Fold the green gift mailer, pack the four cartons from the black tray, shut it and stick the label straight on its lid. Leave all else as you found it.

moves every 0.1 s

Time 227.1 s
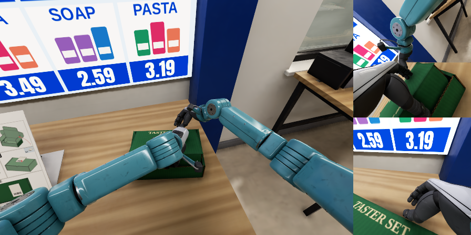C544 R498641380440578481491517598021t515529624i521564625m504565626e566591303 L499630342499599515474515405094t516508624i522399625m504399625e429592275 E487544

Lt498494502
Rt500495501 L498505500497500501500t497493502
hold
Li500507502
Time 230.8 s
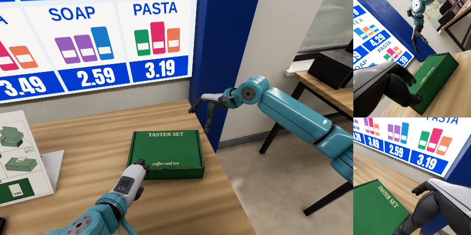C544 R517615363460590481460502592096t515488623i521602625m504606625e594582297 L471624310507589544479545413032t515477625i521431626m504430625e394599244 E487544

R510495483507484493500 L480498488514497497500t500496499i500504499e481497470
R509495483507484493500 L480498488514498498500t500498500i500500499e482495470
R509495483506484494500 L480498489514498498500i500499500e484495469
R510495483506484494500 L479498489513497497500e487495470
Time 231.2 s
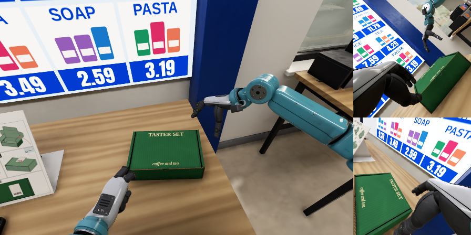C544 R522613356474595483439498579096t515488623i521603625m504606625e599579295 L462623305509578562484562423029t515475624i521431625m504431625e386598231 E487544

R510495483507484494500 L479498489513497497500e488494472
R510496482507484494500 L480498489514497498500e490493475
R510496482507485493500 L480498489514497498500
R510495483507485493500 L480498489514498497500
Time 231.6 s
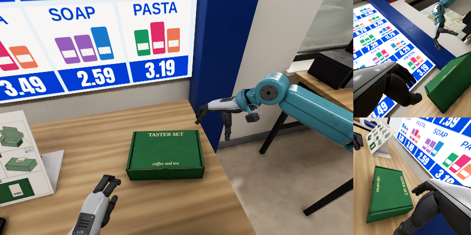C544 R527611348487599489422497563096t515488623i521603625m504606625e605575292 L453621301509564576490577437029t515475625i521431625m504431625e381595220 E487544

R509495483507484494500 L480499489514498497500
R509495482507484494500 L480499489514497498500
R510495482507484494500 L480498489514497498500
R510496484506486494500 L482498490513498498500
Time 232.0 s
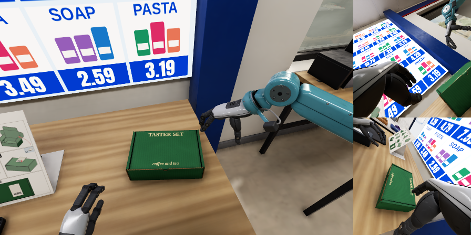C544 R531609341498600498409499542096t515488623i521603625m504606625e609572289 L444620296508547588495588454029t515475625i521431625m504431625e379592213 E487544

R506498490503491496500 L489499494508499498500
L496500498503499499500
R500500500
hold
hold
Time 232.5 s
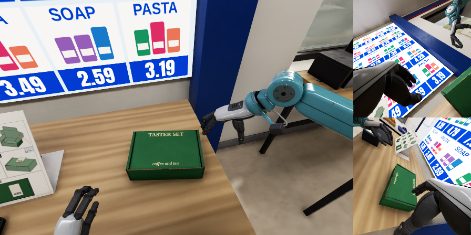C544 R532609339500600500407500537096t515488623i521603625m504606625e611570288 L442620295508542590496591458029t515475625i521431625m504431625e378591212 E487544

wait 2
B499501501
B494505506
L500499500 B484512516
B472520527
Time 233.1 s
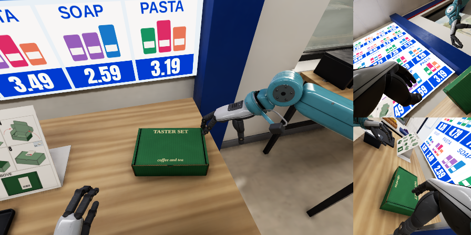C544 R532609339500600499407500537096t515488623i521603625m504606625e612570288 L442619295507542590496591458029t515475625i521431625m504431625e379591214 E487544

R499498497501500500500 B462527536
L499500498 B456531543
B453533546
B452534546
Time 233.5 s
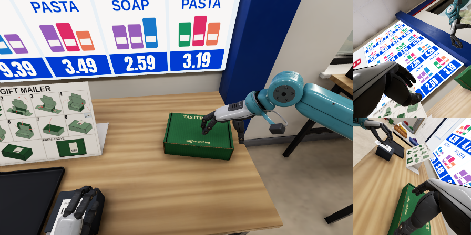C544 R532609339500600500407500537096t515488623i521603625m504606625e614570289 L442620295508542590497591458029t515475625i521431625m504431625e380591217 E487544

B455532544
B462527538
B471521529
B481514519
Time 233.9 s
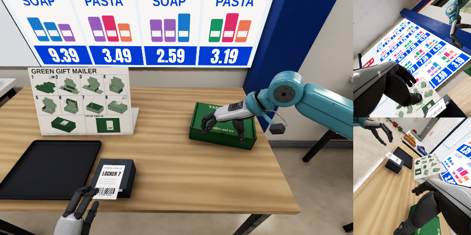C544 R532608340500600500407500537096t515488623i521604625m504606625e612570289 L443620296508542590497591458029t515475625i521431625m504431625e379591215 E487544

B492506509
hold
hold
hold
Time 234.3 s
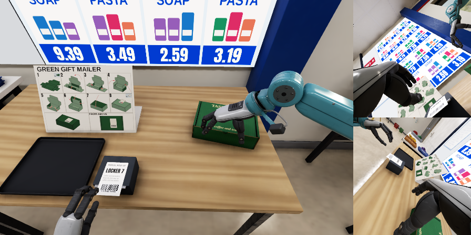C544 R532609339500600500407500537096t515488623i521604625m504606625e610570288 L442620295508542590496591458029t515475625i521431625m504431625e378591212 E487544

hold
hold
hold
hold
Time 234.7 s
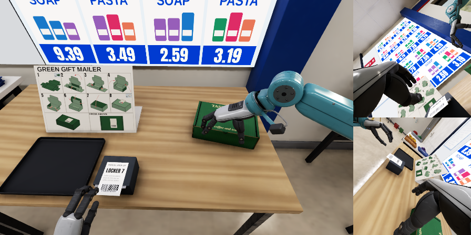C544 R532609339500600500407500537096t515488623i521604625m504606625e611570288 L442619295508542590496591458029t515475625i521431625m504431625e378591212 E487544

hold
hold
hold
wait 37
L501520500500499500500
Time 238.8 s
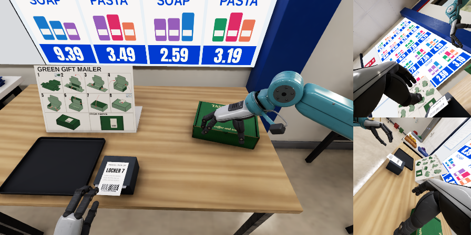C544 R532608339500600500407500537096t515488623i521604625m504606625e611570288 L442620295507542590497591458029t515475625i521431625m504431625e378591212 E487544

L503540502500497500500
L504542506500497500500
L503532511500498500500
L501518515
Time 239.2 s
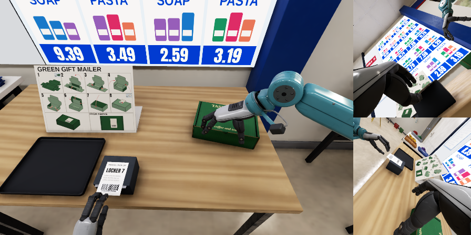C544 R532608339500600500407500537096t515488623i521604625m504606625e611570288 L444636299504542591498591458029t515475625i521431625m504431625e386600215 E487544

L501507516499499500500
L501502516
L500501515
L500500510
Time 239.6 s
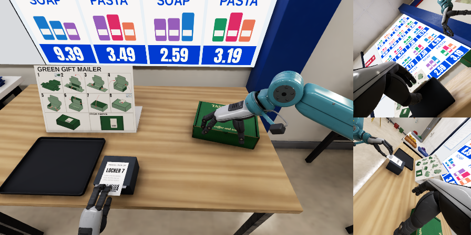C544 R532608339500600500407500537096t515488623i521604625m504606625e611570288 L444637305504542591498591458029t515475625i521431625m504431625e389602218 E487544

hold
hold
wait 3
L501501500
hold
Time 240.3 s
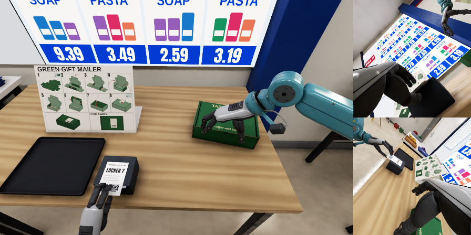C544 R532609339500600500407500537096t515488623i521604625m504606625e611570288 L444637306504542590498591458029t515475625i521431625m504431625e389602219 E487544

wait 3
Lt500498500i500501500m500501500
Lt500495500i500505500m500505500
Lt500495500
Lt500495500i500505500m500505500
Lt500495500i500505500m500505500
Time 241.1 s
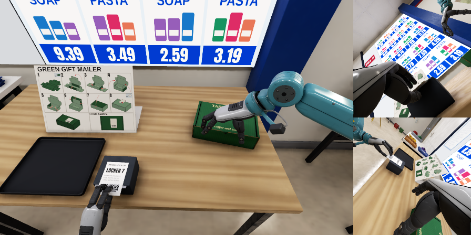C544 R532609339500600500407500537096t515488623i521604625m504606625e611570288 L444638306504543590498591458019t515470625i521436625m504436625e389602219 E487544

Lt500495500i500505500m500505500
Lt500495500i500505500m500505500
Lt500495500i500505500m500505500
Lt500495500i500505500m500505500
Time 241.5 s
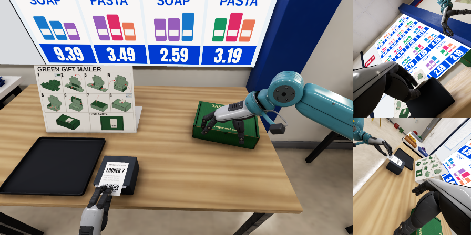C544 R532609339500600500407500537096t515488623i521604625m504606625e611570288 L444638306504543590498591458007t515464625i521442626m504443625e389602219 E487544

Lt500495500i500506500m500505500
Lt500495500i500506500m500505500
Lt500498499i500502499m500501499
Lt501490496i499505497m500503498
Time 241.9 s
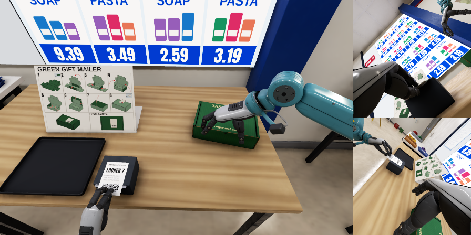C544 R532608339500600500407500537096t515488623i521604625m504606625e611570288 L444637306504542590498591458001t515462625i521446626m504446626e389602219 E487544

Lt502483493i499509495m500505497
Lt502481492i499512495m500507497
Li499512495
Lm501507496
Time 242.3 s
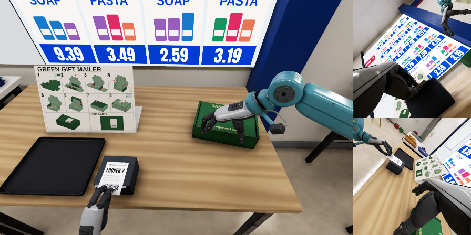C544 R532609339500600500407500537096t515488623i521604625m504606625e611570288 L444637306504542591498591458000t516458624i521447625m504446625e389602219 E487544

L500501499
L500500498i499512495
L500499496
L499498493
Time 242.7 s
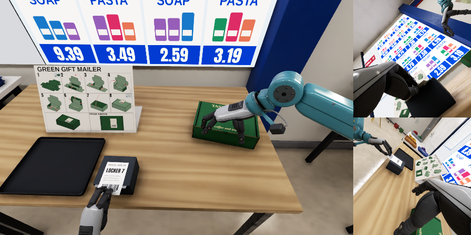C544 R532609339500600500407500537096t515488623i521604625m504606625e611570288 L444637306503542591498591458000t516458623i521447625m505446625e389602218 E487544

L499496491
L500494488
L500491490
L500488491t501485494m500507497
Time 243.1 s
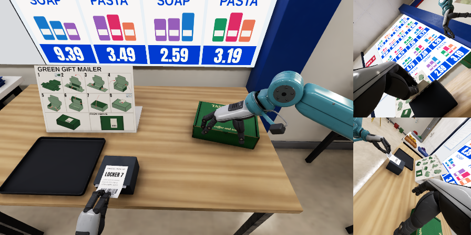C544 R532608339500600500407500537096t515488623i521604625m504606625e611570288 L444634302504543590498590457000t516457623i521447625m505447625e387601216 E487544

L499484490
L499478489e489489495
L500469489e487486495
L502458493e486485495
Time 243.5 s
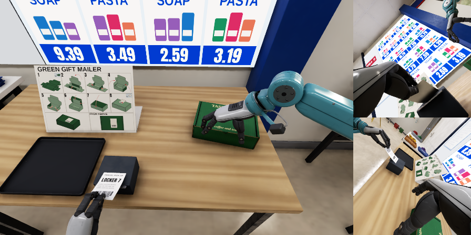C544 R532608339500600500407500537096t515488623i521604625m504606625e611570288 L444625297504543590498590457000t515457623i521447625m504447625e382596213 E487544

L509457502501501500500e492491501
L521469519501502500500
L531484533500503500500
L535493540500503500500
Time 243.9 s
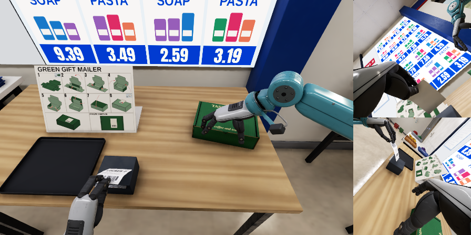C544 R532609340500600500407500537096t515488623i521604625m504606625e611570288 L452611304506543590497590457000t515457623i521447625m504447625e384598218 E487544

L535497541500503500500
L535498541500503500500e530519537
L536499541500503500500e530514538
L536499541500503500500e532511537
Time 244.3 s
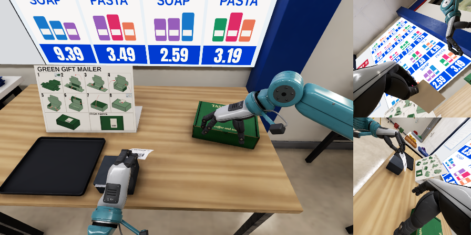C544 R532608339500600500407500537096t515488623i521604625m504606625e611570288 L468610322509542590496591458000t515457623i521447625m504447625e397606233 E487544

L535499541500503500500e533507535
L536499541500504500500e534504535
L535499541e534500534
L533500539499503500500
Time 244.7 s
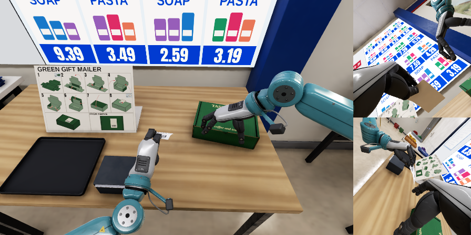C544 R532609339500600500407500537096t515488623i521604625m504606625e611570288 L483609339513542590494591459000t515457623i521447625m504447625e412608248 E487544

L527499532
L516500519500502500500
L507501508
hold
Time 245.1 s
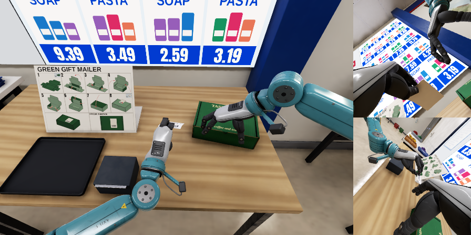C544 R532609339500600500407500537096t515488623i521604625m504606625e611570288 L491609349516542589492591459000t515457623i521447625m504447625e420607255 E487544

hold
hold
hold
hold
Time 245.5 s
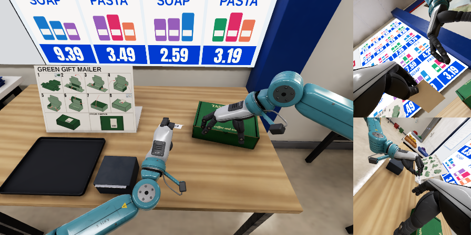C544 R532609340500600500407500537096t515488623i521604625m504606625e611570288 L491609349516542589492591459000t515457623i521447625m504447625e420607255 E487544

hold
hold
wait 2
B502495499
Lt502486494m500507496 B505485497
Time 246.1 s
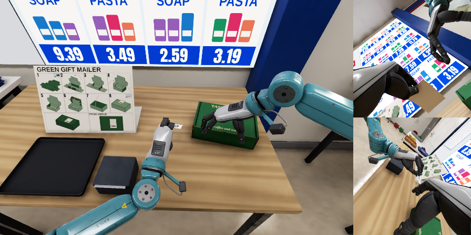C544 R533608340500600500407500537096t515488623i521604625m504606625e611570288 L491609349516542589493591459000t515457623i521447625m504447625e420607255 E487544

B509473494
B512462491
B515453489
B517446488
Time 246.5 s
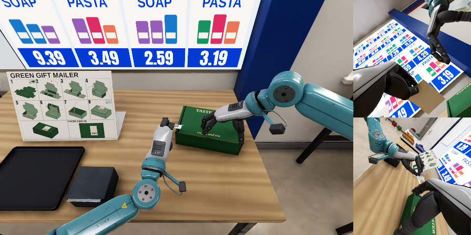C544 R533609340500600500407500537096t515488623i521604625m504606625e608570287 L491609349516542589492591459000t516458623i521447625m504448624e418607254 E487544

B518443488
B518443487
B517446488
B516451489
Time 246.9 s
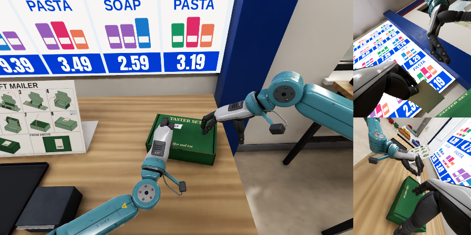C544 R532609339500600500407500537096t515488623i521604625m504606625e608570287 L491609349516542589492591458000t516458623i521447625m504448624e417607253 E487544

B513459491
B509470493
B506482496
L498499499
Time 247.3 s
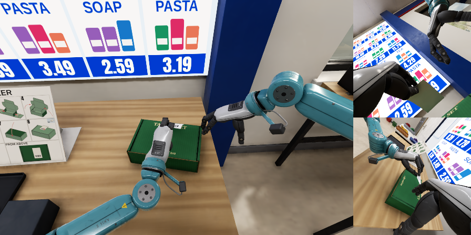C544 R532609340500600500407500537096t515488623i521604625m504606625e610570288 L491609349516542589492591458000t516458623i521447625m504448624e420607255 E487544

hold
hold
hold
hold
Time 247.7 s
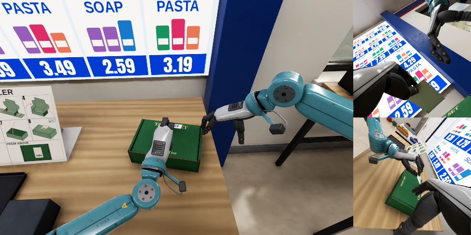C544 R532609339500600500407500537096t515488623i521604625m504606625e611570288 L491609349516542589492591459000t516458623i521447625m504448624e420607255 E487544

hold
hold
Lt501486494i499512494m501506497
hold
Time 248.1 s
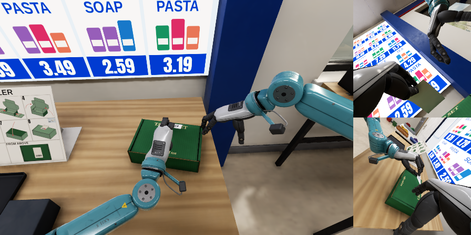C544 R532609339500600500407500537096t515488623i521604625m504606625e611570288 L491609349516542589492591459000t515458623i521448625m504448624e420607256 E487544

hold
hold
hold
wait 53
R490506510499501498500 L501506506
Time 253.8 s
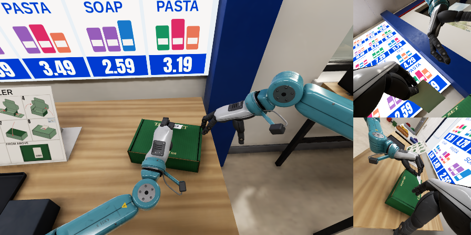C544 R532609340500600500407500537096t515488623i521604625m504606625e611570288 L491609349516542589492591459000t515458623i521448624m504447624e420607256 E487544

R480511520498501495500 L501512511t501487495i499512495m500507496
R474513524498501494500 L501514514
R475513524498501494500 L501514512
R476513523498501494500 L501513507
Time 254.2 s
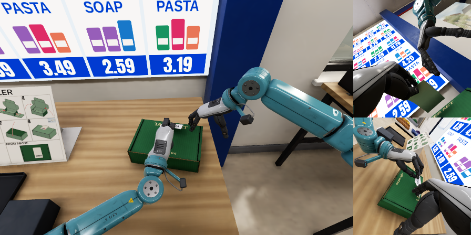C544 R522615350509600496408510539096t515488623i521604625m504606625e597576299 L492615354516542589492591459000t516458623i522448625m504448624e424607258 E487544

R476513524498501494500 L500513502
R475514524498502494500 L499513496
R476514522498502495500 L499514492
R479514517499501496500 L499515490
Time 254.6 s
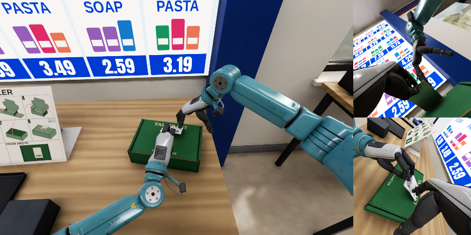C544 R512621360517598492410519540096t515488623i521604625m504606625e580577308 L492621352516542589492591459000t515458623i522448625m504448624e425607257 E487544

R483516511500500497500 L498516490
R487517504 L498517490
R491515498 L498518491
R495514496 L499517493
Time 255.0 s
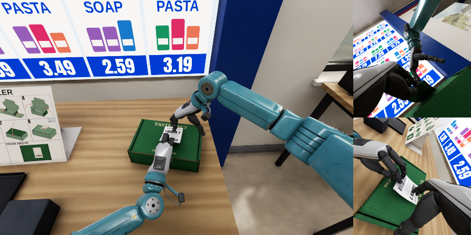C544 R507627361519598492411521540096t515488623i521604625m504606625e573579309 L491629348516542589492591459000t515458623i522448625m504448624e425609254 E487544

R498512497500500500500 L499513495
R500511499 L499508497
R500509500 L500503499
R500506499
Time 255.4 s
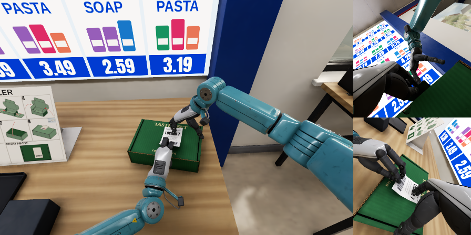C544 R506631361518598492411520540096t515488623i521604625m504605625e572581309 L490631347516542589492591459000t515458623i522448625m504448624e426610253 E487544

R501505499
Rm501502501
hold
hold
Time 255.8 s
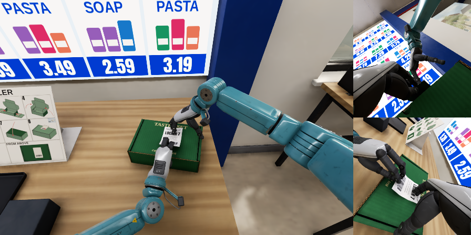C544 R506631361518598493410519540096t515488623i521604625m504605625e572581308 L490631347516542589492591459000t515458623i522448625m504448624e426610253 E487544

hold
Rm500503500 Lt501492497i499506497m501503498
Lt500499500i500501500m500501500
Rm500504500 L500500499t500501500i500499500m500499500
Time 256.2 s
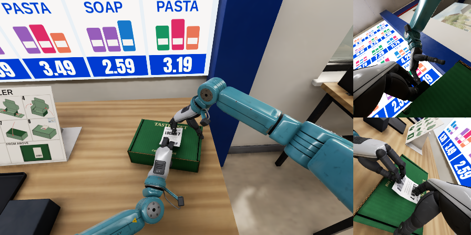C544 R506631361518598493410519540096t515488623i521604625m504605625e572581308 L490631347516542589492591459000t515459624i522447625m504447624e426610253 E487544

Lt500502500i500498500m500498500
Lt500502500i500498500m500498500
Lt500502500i500497500m500497500
Rm501505500 Lt500509500i500491500m500491500
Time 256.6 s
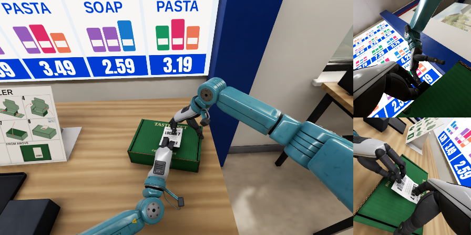C544 R506631361518598493410519540096t515488623i521604625m504605625e572581308 L490631347516542589492591459003t515462624i522445625m504444624e426610253 E487544

Lt500512500i500491500m500491500
Lt500512500m500493501
Lt500509500i499496501
Rm500505500
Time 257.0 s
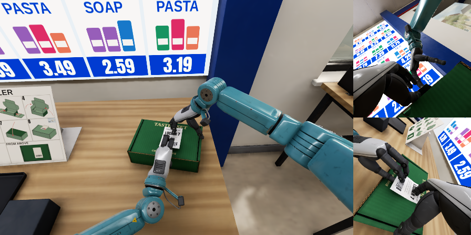C544 R506631361518598493410519540096t515488623i521604625m505606625e572581308 L490631347516542589493591459020t515471623i521436625m504436625e426610254 E487544

L499503498
L499503496t500507501m500499500
Rm500506500 L498503493
L498502490
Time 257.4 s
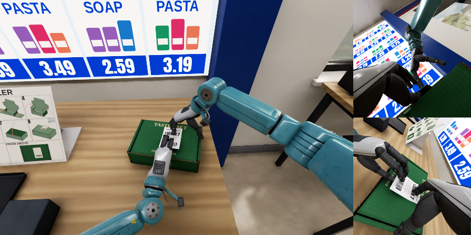C544 R506631361517598493410519540096t515488623i521604625m506606626e572581308 L490631346516542589493591459023t515473624i521435626m504435625e425610253 E487544

Rm499506500 L497502485
L495501481t500505501
Rm497504499 L492498479t500504501
L482493483t499504501e475498489
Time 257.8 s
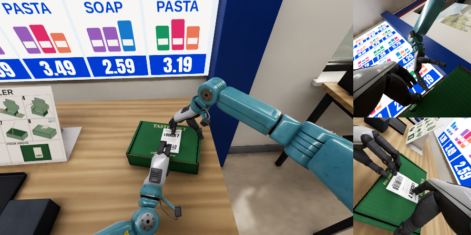C544 R506631361517598493410519540096t515488623i521604625m506609625e573581308 L487630339516542589492591458025t515475625i521435626m504435625e420611248 E487544

Rm497502500 L468483492
Rm497501500 L458480499t500497500
Rm496501500 L454482504t500495499
L453486507
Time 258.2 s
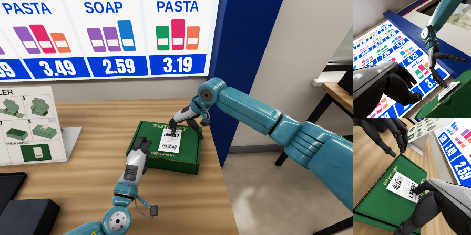C544 R506631361517598493410519539096t515488623i521604625m504609625e573581308 L469622339516542589492591458023t515473625i521435626m504435625e405607244 E487544

Rm497500501 L452489509
Rm498499501 L460492508
L480496504
Rm499498501 L495499502
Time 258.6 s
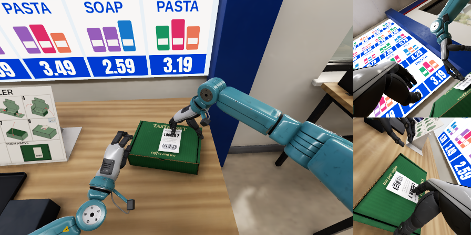C544 R506631361517598493410519540096t515488623i521604625m503609625e573581308 L456619341516542589492591459022t515472624i521435626m504435625e394601242 E487544

Rm500497501
hold
Rm500496501
hold
Rm500495501
Rm500495502
hold
Rm500494502
hold
Rm500493501
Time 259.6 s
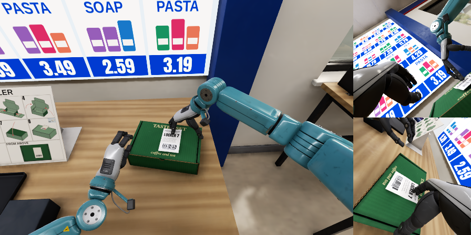C544 R506631361517598493410518540096t515488623i521604625m504608625e572581308 L456619341516542589492591459022t515472624i521435626m504435625e394601242 E487544

R503503499 L498500500t500505500i500495499m500495500
R503497499 L492498501t500510500i500489499m500489500
R500493495m501495501 L487497503t500515500i500485500m500485500e490492501
R493493483m501500500 L485496503t500517500i500483500m500483500
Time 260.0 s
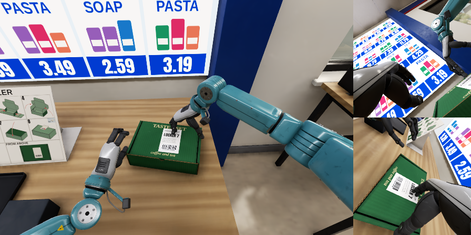C544 R506629359519598492411520540096t515488623i521604625m504602626e573581308 L452618341516542589492591459046t515483624i521422625m504422625e392599241 E487544

R491497476500499499500m500503499 L484496502t500516500i500484500m500484500
R494503480m500504499 L484496502t500511500
R497506488 L485496503i500495500
R499507495 L485497503
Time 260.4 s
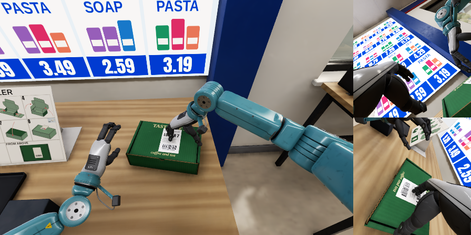C544 R503630351519598492410521539096t515488623i521604625m504606625e575583306 L446616342516542589492591459072t515497624i521409625m504409625e388596240 E487544

R500505498 L485496503
L485496503
R499499495 L485497503
R497494482 L484497502
